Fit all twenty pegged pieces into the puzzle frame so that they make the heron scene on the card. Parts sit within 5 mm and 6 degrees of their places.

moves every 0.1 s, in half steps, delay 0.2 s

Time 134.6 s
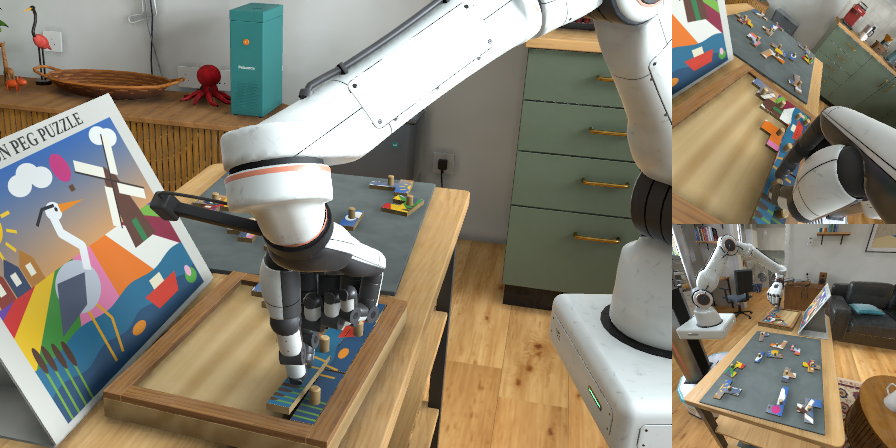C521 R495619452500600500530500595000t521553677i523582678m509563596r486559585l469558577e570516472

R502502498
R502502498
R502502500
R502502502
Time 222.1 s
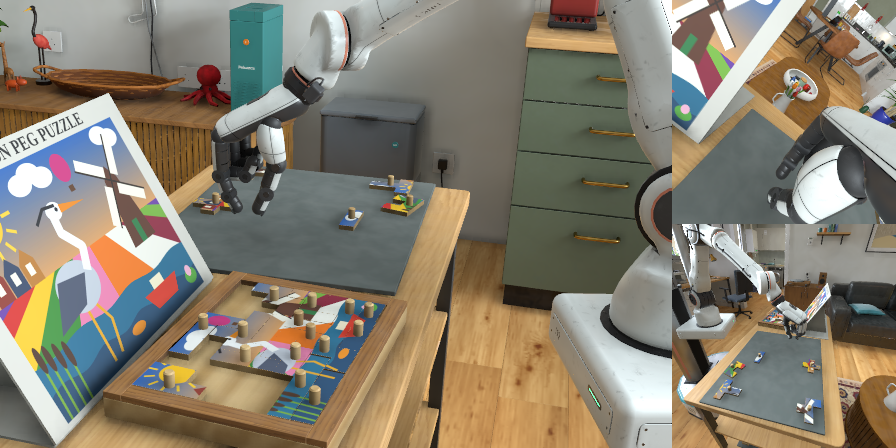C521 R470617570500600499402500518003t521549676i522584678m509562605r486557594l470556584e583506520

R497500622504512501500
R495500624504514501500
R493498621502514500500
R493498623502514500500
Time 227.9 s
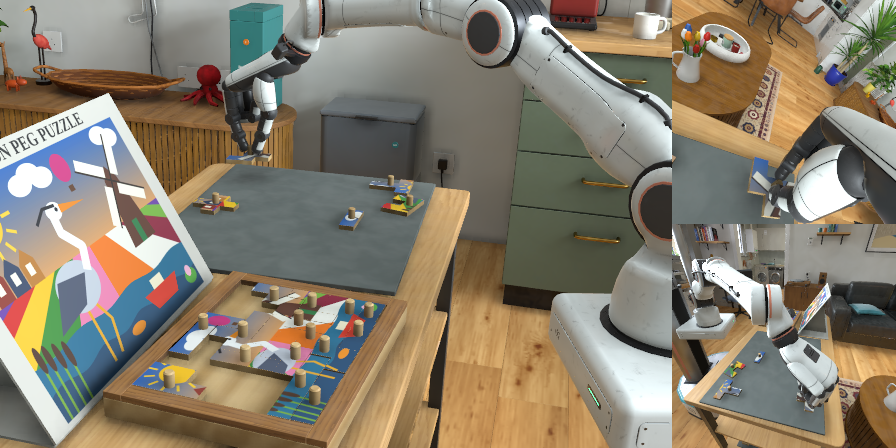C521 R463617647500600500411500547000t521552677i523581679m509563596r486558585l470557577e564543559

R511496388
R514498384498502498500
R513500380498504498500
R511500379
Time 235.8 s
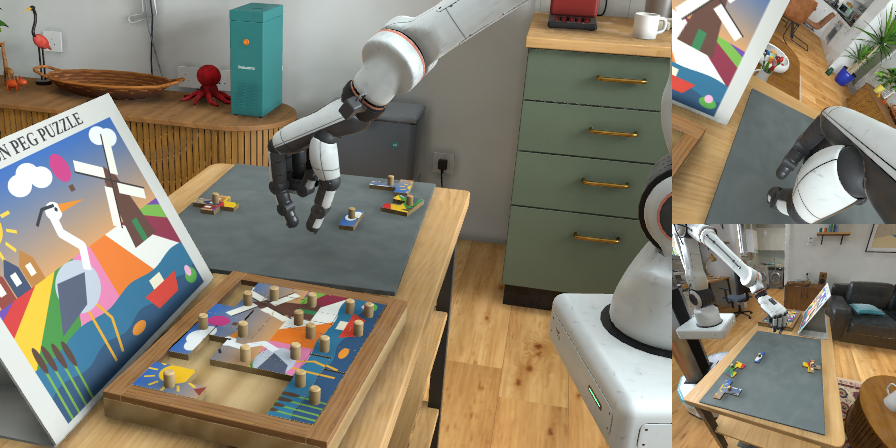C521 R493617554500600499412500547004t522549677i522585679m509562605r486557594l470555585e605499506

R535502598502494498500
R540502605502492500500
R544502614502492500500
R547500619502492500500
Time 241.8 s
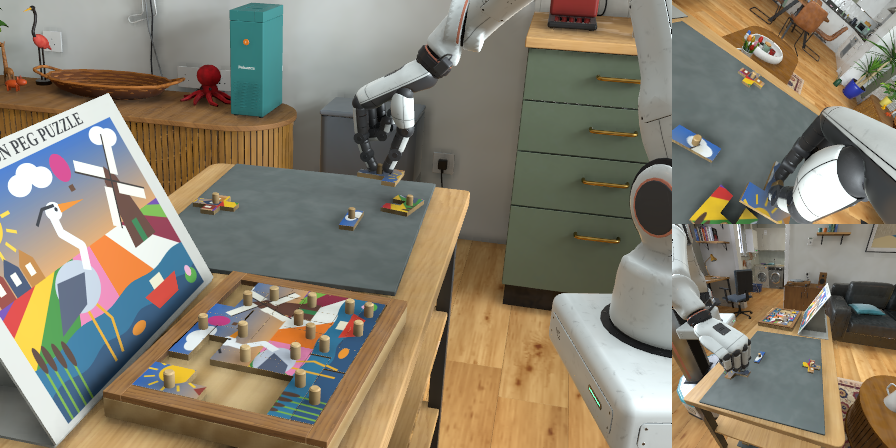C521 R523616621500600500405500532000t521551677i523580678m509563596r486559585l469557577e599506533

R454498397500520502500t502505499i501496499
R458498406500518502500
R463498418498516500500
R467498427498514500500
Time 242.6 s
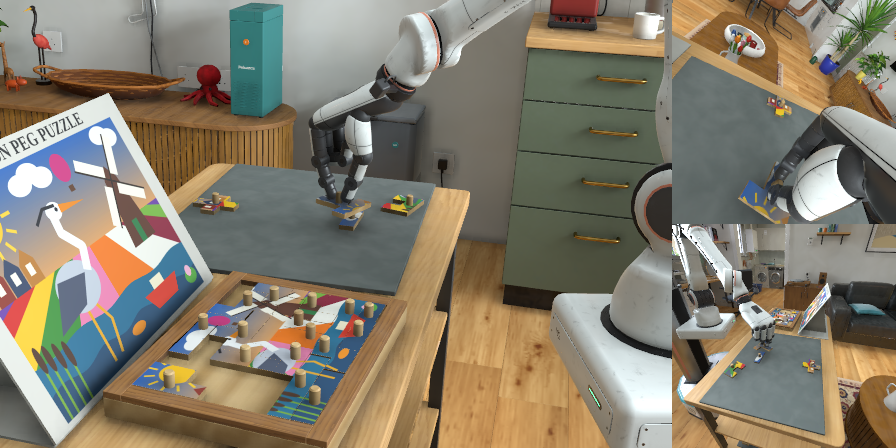C521 R506616583500600501416500555000t522551677i523580679m509562596r486559585l469557577e604500510

R473500437498514500500
R470498432500516500500
R468496425500518500500
R466492416500520500500
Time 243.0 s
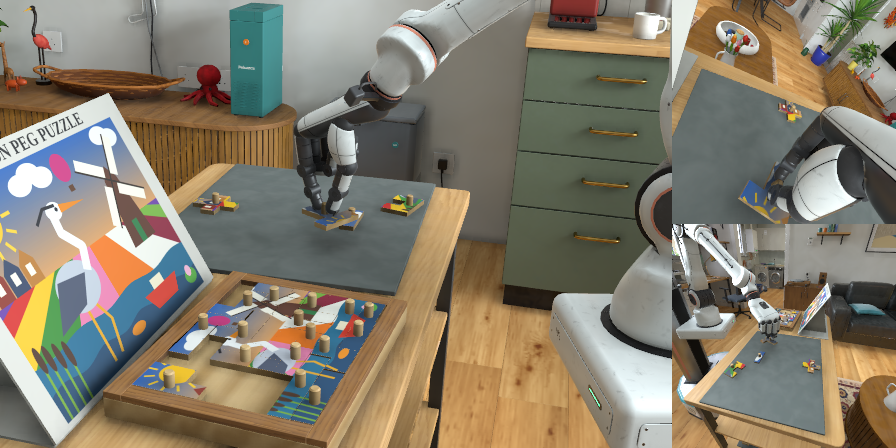C521 R499616568500600500423500564000t522551677i523580679m509562596r486559585l469557577e606499507

R460486405498524500500
R456482396498526500500
R455484391498528500500
R456486387498530500500
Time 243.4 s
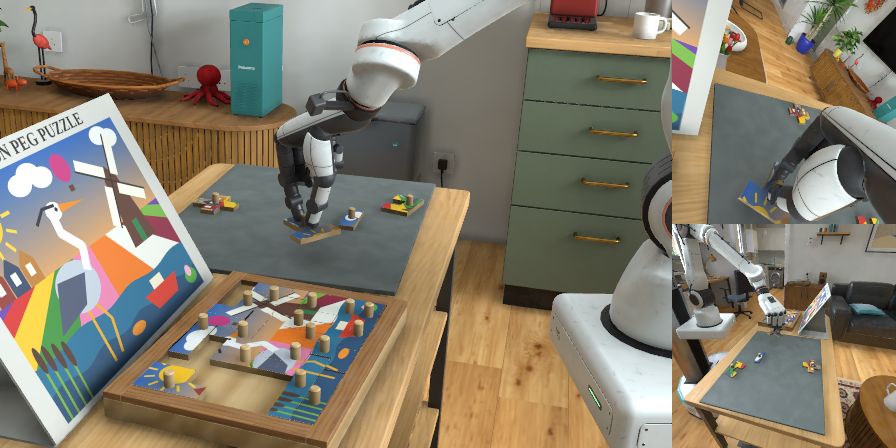C521 R492614550500600500434499575000t522551677i523580679m509562596r486559585l469557577e604499505

R456490386496532499500
R458498386497532497500
R461502384497532497500
R461502382497534497500
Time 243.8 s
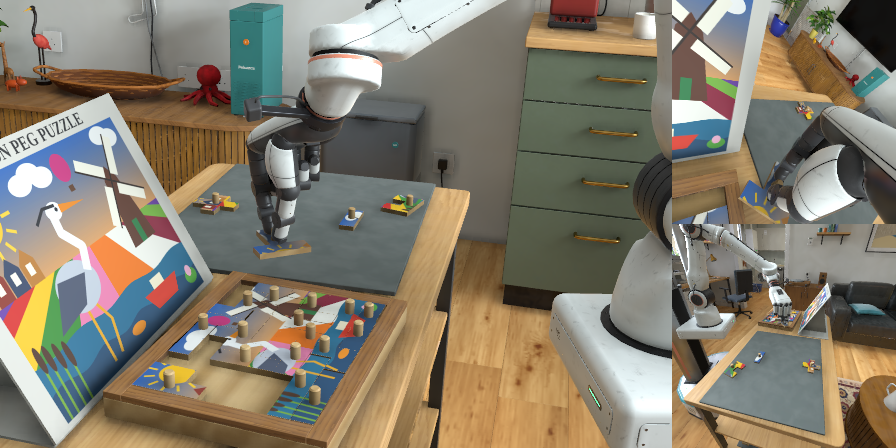C521 R483611530499600501450499587000t522551677i523580679m509562596r486559585l469557577e595501501

R464502385496538499500
R465502383496542499500
R469502382497546497500
R473504385497548497500
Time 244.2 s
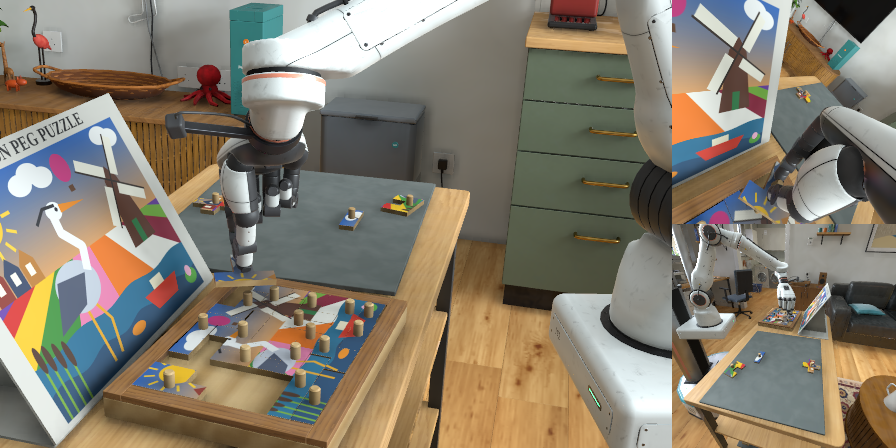C521 R473611502499600501478499597000t522551677i523580679m509562596r486559585l469557577e579507493

R479506401497544497500
R488508415495540497500
R495514439494532499500
R498522463496522499500
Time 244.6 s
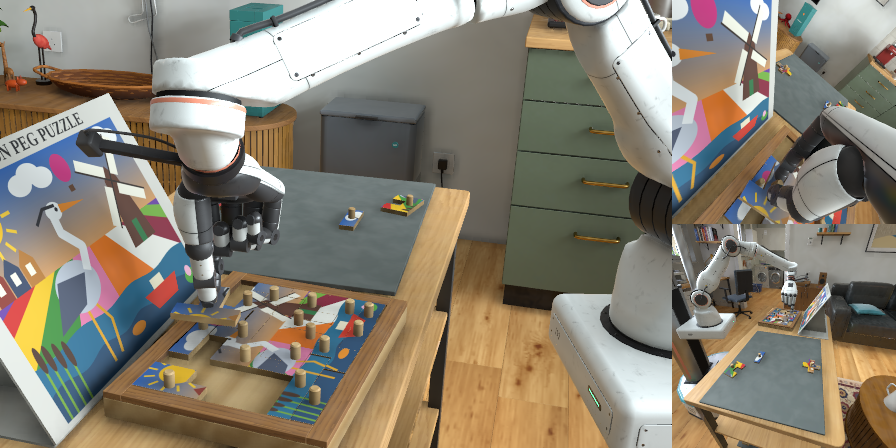C521 R467611478499600502512498599000t523551677i523580679m509562596r486559585l469557577e561520480

R499526485496510499500
R500526498
R502518502496500499500
R502510502
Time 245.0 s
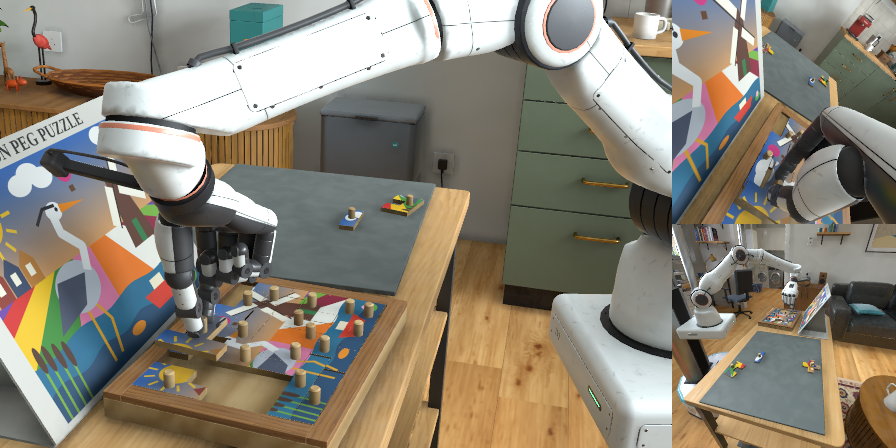C521 R466615468500600501530499595000t523551677i523580679m509562596r486559585l469557577e554528475

hold
hold
R502498500
hold
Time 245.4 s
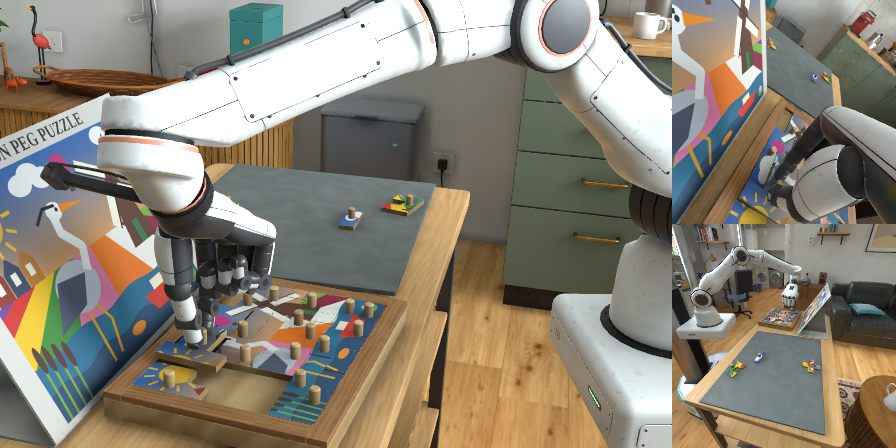C521 R466618468500600500530500595000t523551677i523580679m509562596r486559585l469557577e553529475

hold
hold
R503498505
R503498507
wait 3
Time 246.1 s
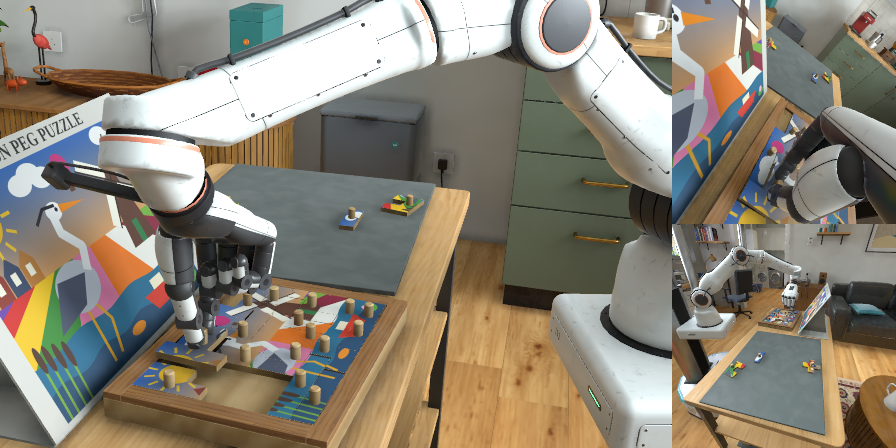C521 R466618468500600500530500595000t523551677i523580679m509562596r486559585l469557577e553529475

hold
R504500501500494500500
R504502501500492500500
R504504501t500506498
R502504500
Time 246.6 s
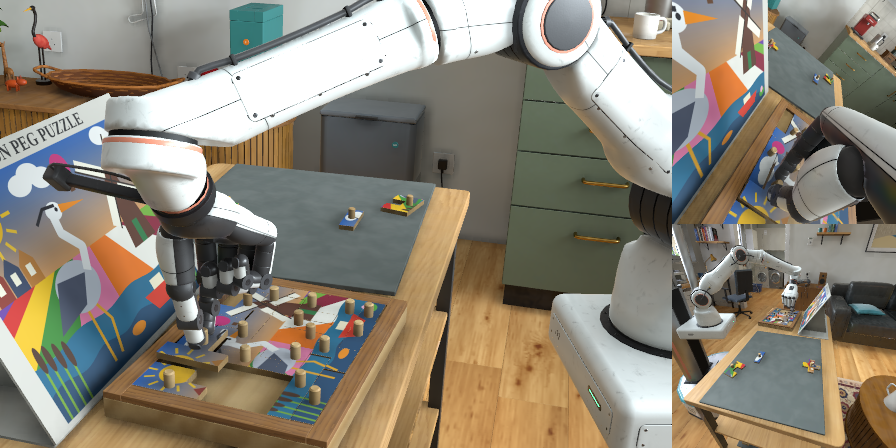C521 R466619469500600500528500596000t523551677i523580679m509562596r486559585l469557577e554528475

R502506500
R502506502
R502508502
R502506502
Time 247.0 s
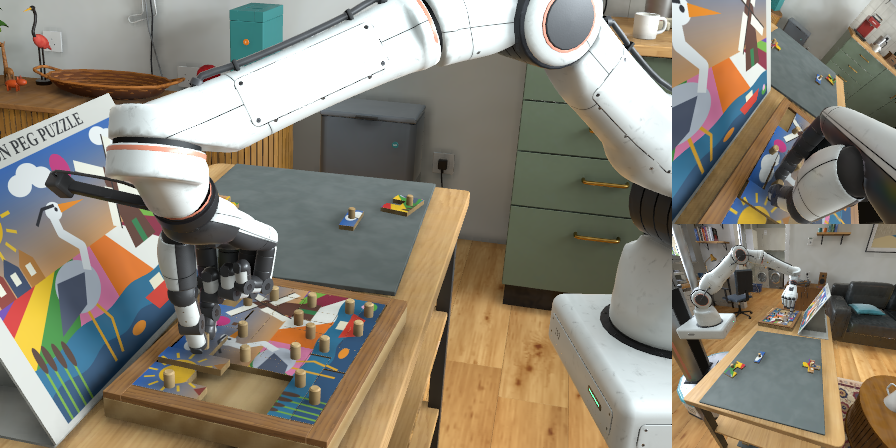C521 R467620468500600500527500596000t522552677i523581679m509562596r486559585l469557577e554528475

R502502502
hold
hold
hold
R500496502
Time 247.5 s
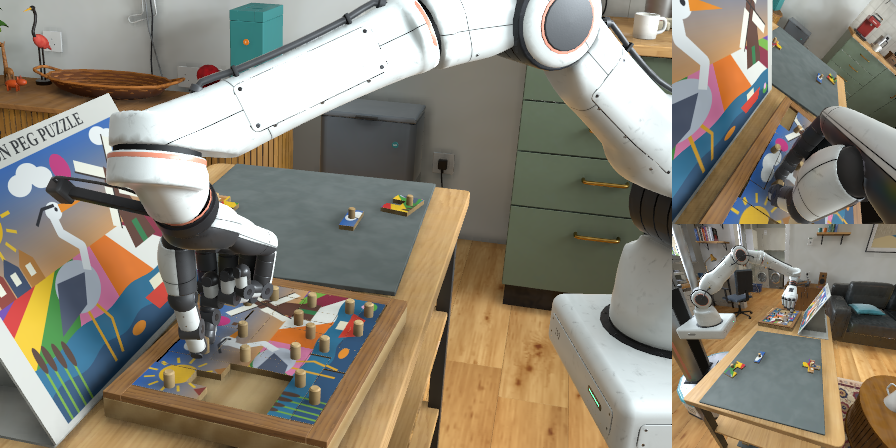C521 R467621468500600500527500596000t522552677i523581679m509562596r486559585l469557577e554528475

hold
R500496502500502500500
hold
R502500502
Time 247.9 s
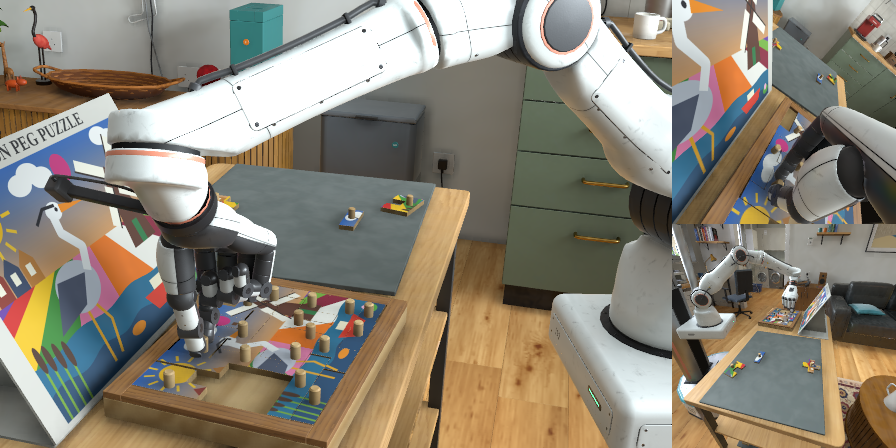C521 R466621468500600500527500596000t522552677i523581679m509562596r486559585l469557577e554528475

hold
hold
hold
Rt500503499i500497499
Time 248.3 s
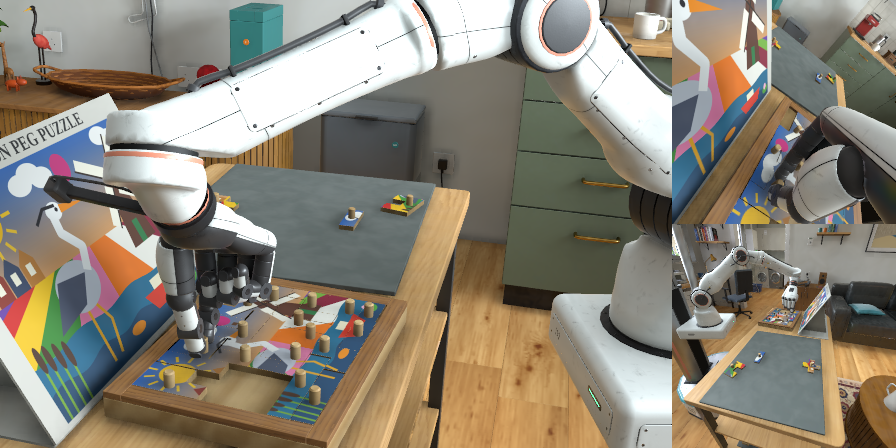C521 R466621469500600500527500596000t522552677i523581679m509562596r486559585l469557577e553529475

Rt500501500i500499500
Rt500499500i500501500
Rt500498500i500502500
Rt500498500i500502500
Rt500497500i499503500
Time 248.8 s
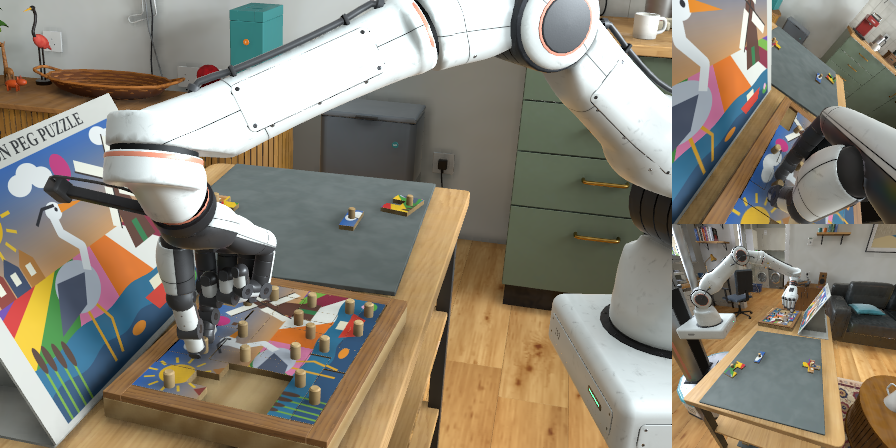C521 R466621469500600500527500596000t522550677i523582679m509562596r486559585l469557577e553529475

Rt500498500i499503500m500500501r500500501l500500501
Rt500500499m500499504r500500503l500500502
Rt500501500m500499507
R502498502i500500499m500498505r500500503l500500502
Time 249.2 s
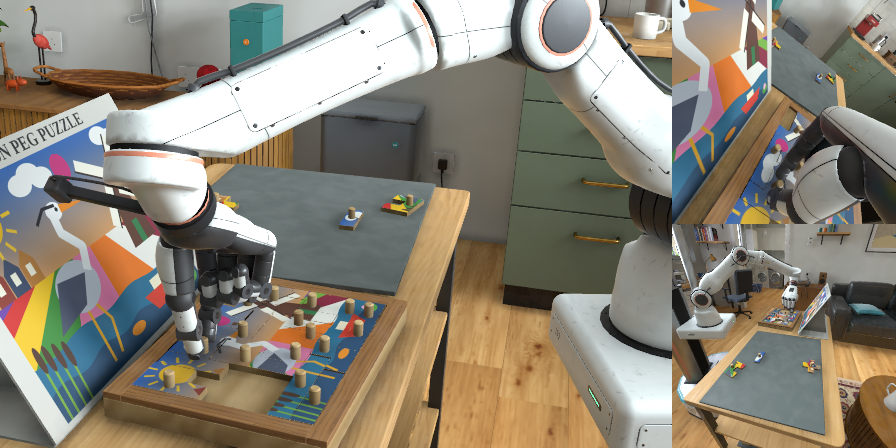C521 R466621469500600500527500596005t522548677i522584679m509563597r486559586l469557578e553529475

Rm500500503r500500503l500500502
Rm500501503r500500503l501500502
Rr500500503l501500502
Rl501500502
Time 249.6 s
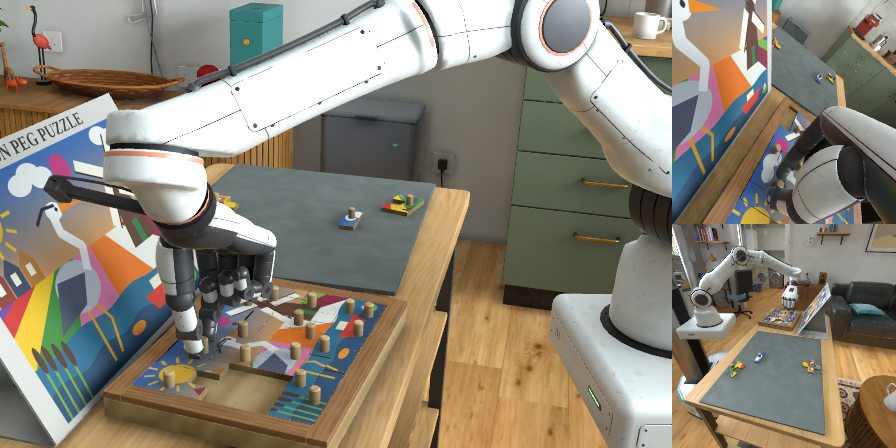C521 R466621469500600500527500596003t522549677i523584678m509561603r486559590l469557581e553529475

R502494502r500499502
R502486502l500499502
R503476505r500499501
R505468513r500499501l501499501
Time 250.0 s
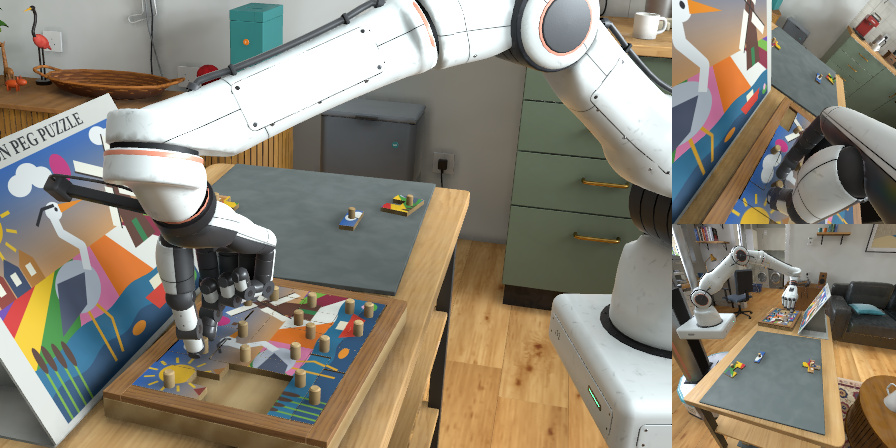C521 R466621469500600500527500596003t522549677i522584678m509562605r486558592l469557583e553529475

R513468534500502500500l501499501
R526478565500504500500
R535492592500504500500
R541496608500504500500
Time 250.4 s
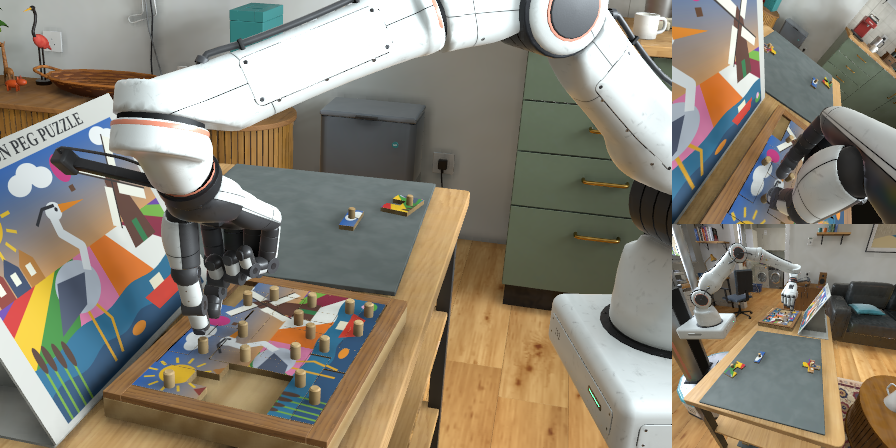C521 R468615474500600500528500596003t522549677i522584678m509562605r486557594l470555584e556525477

R543496616502506500500
R544498614502506500500
R545498617502506498500
R545498619502506498500
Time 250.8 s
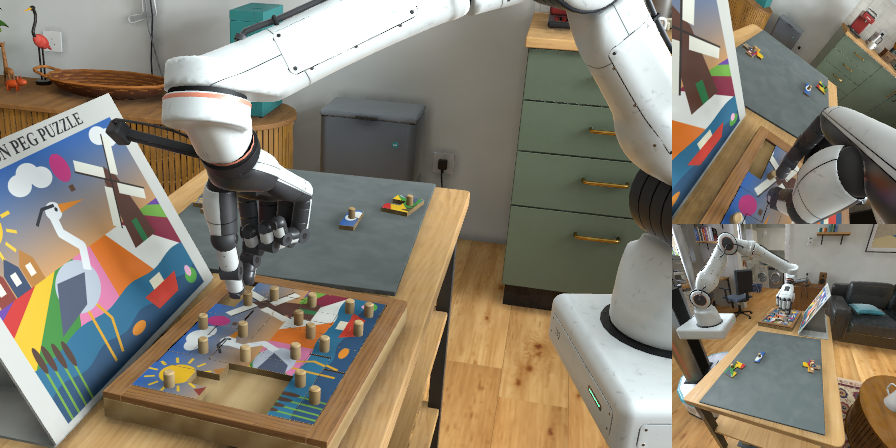C521 R476614497499600500531501595003t522549677i522584678m509562605r486557594l470555585e564516488

R543498616502506498500
R545500617502506498500
R545506617502506498500
R544512614
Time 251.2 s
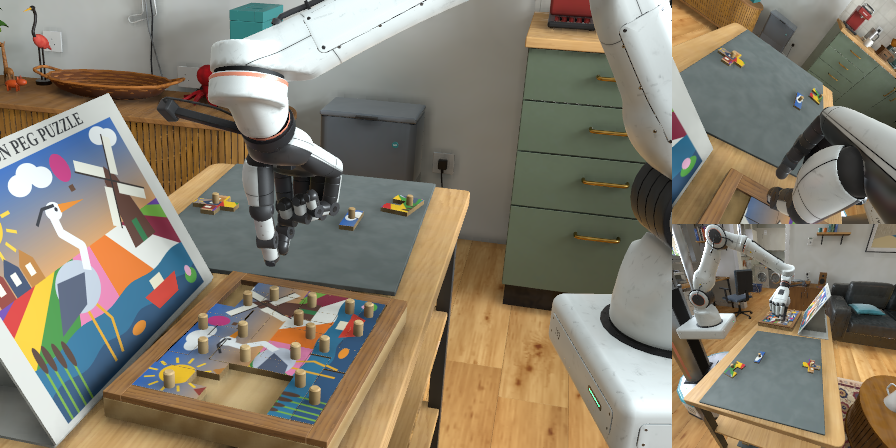C521 R484615519500600499535501594003t522549677i522584678m509562605r486557594l470555585e573509497

R542512614504504501500
R545508619504506501500
R545502617502506498500
R543500616502506498500
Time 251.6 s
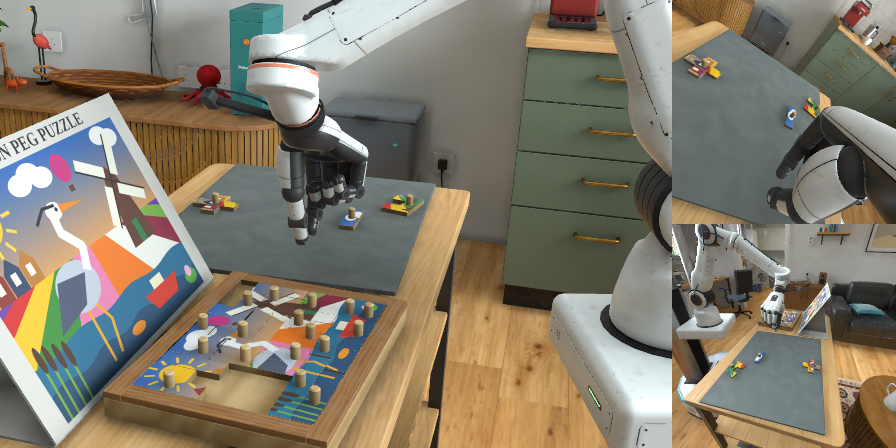C521 R495617547500600499538501592003t522549677i522584678m509562605r486557594l470555585e579506505

R543500618504506501500
R544500614504506501500
R543500610504506499500
R534498594
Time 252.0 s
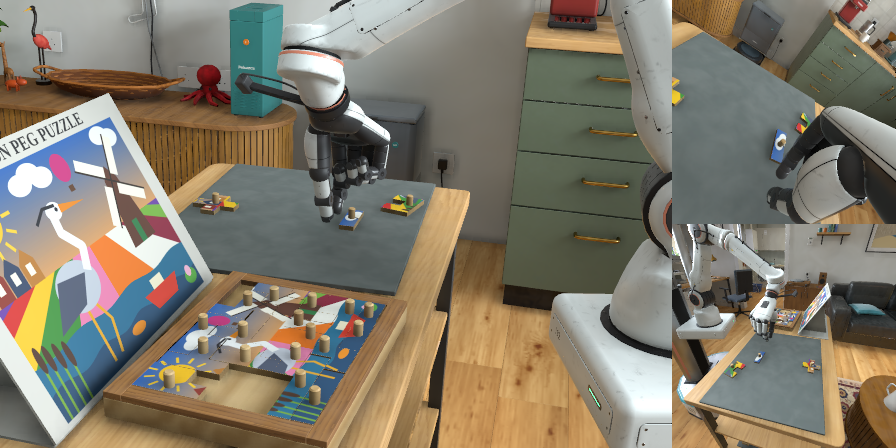C521 R503618568500600498541502591003t522549677i522584678m509562605r486557594l470555585e582505511

R525500569504504499500
R517504545
R509508525
R502508509
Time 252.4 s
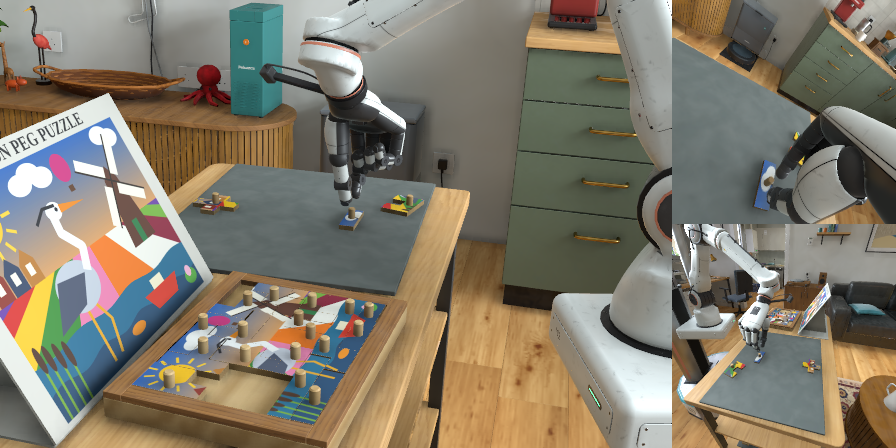C521 R511618588500600499544501590003t522549677i522584678m509562605r486557594l470555585e583506517

R502506500
hold
hold
R500498500
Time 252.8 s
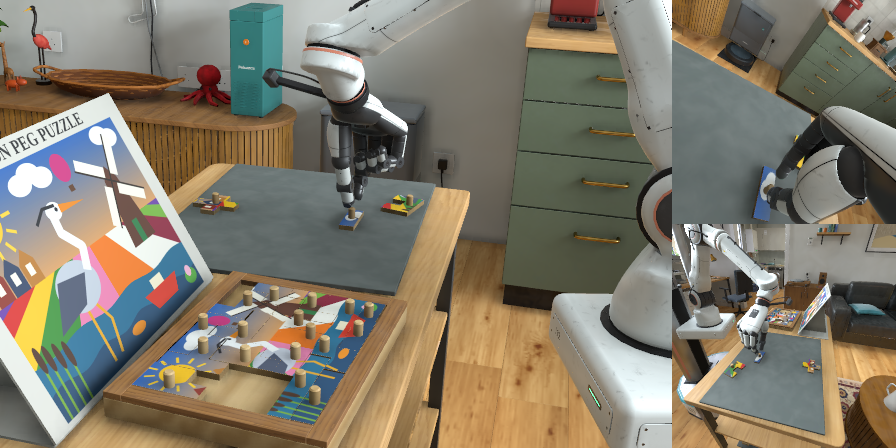C521 R512620592500600500545500589003t522549677i522584678m509562605r486557594l470555585e582506518

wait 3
R500498498
R501498496
hold
hold
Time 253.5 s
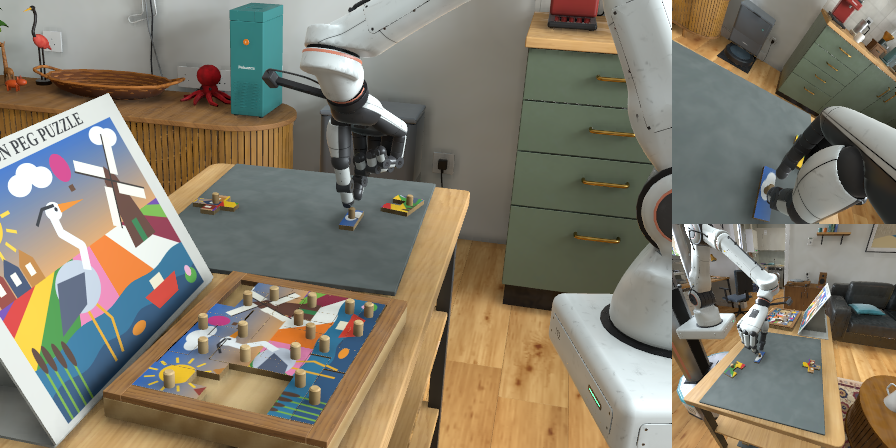C521 R512620592500600500545500589003t522549677i522584678m509562605r486557594l470555585e582506518

hold
R500504500
R500510500
R502518498
R502524498
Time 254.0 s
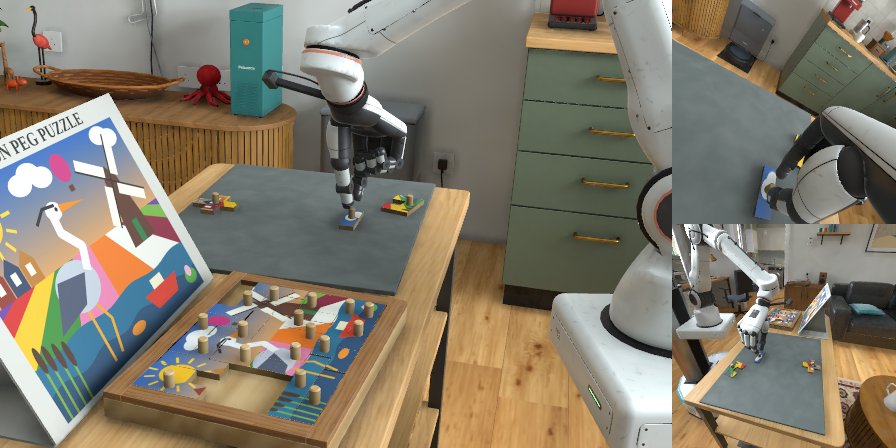C521 R511621591500600500545500589003t522549677i522584678m509562605r486557594l470555585e582506518

R502522498
R502514500
R500504500
hold
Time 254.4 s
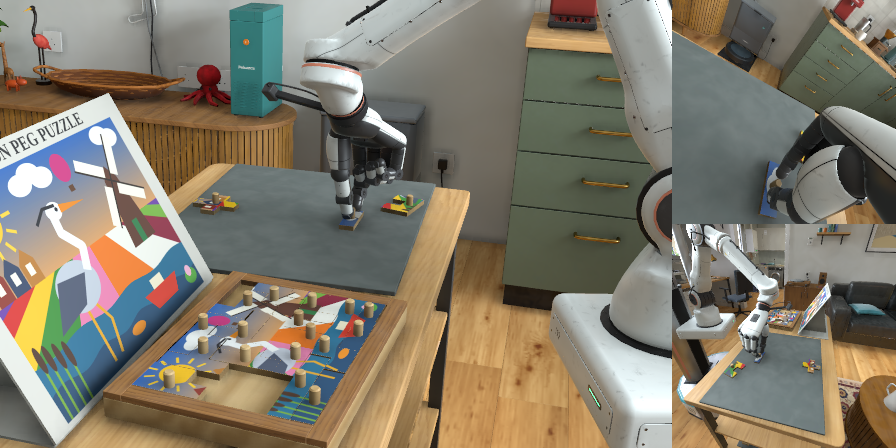C521 R512626591501600500545500589003t522549677i522584678m509562605r486557594l470555585e580507519

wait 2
Rt499505500i500496500
hold
Rt499505500i500496500
Rt500502499i500499499
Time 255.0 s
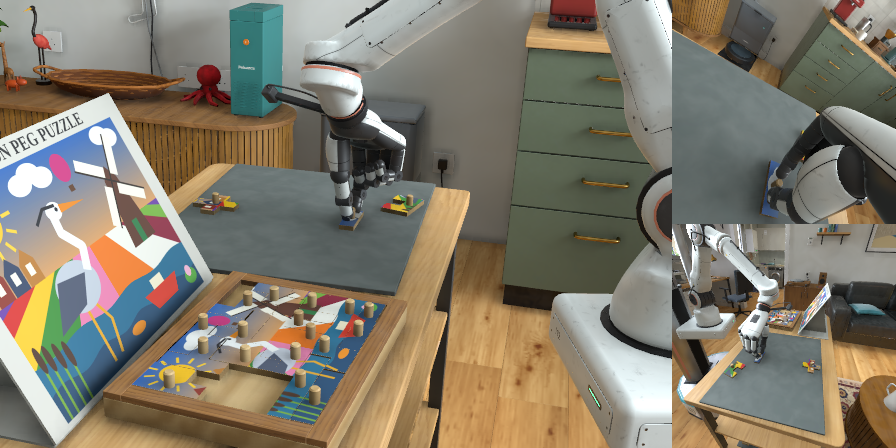C521 R512626591500600500545500589002t522549677i522584678m509562605r486557594l470555585e580508519

Rt501505498i501496498m500500497r500500497l500501498
Rm500499495r500500496l501500496
Rm500500495r500500496l501501496
Rm500500495r500500496l501501496
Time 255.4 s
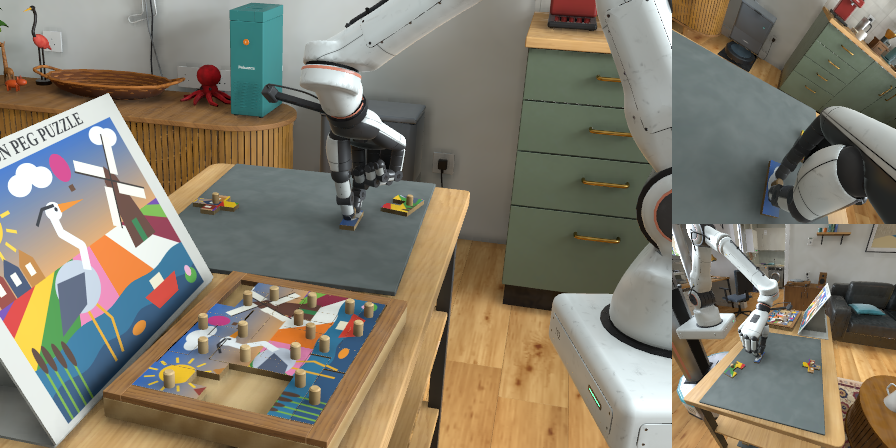C521 R512626591500600500545500589000t521552677i522582678m509562605r486557594l470555585e580508519

R502494498m500500496r500501496
R502486498m500500496l500501497
R502476500
R500466500r500502498
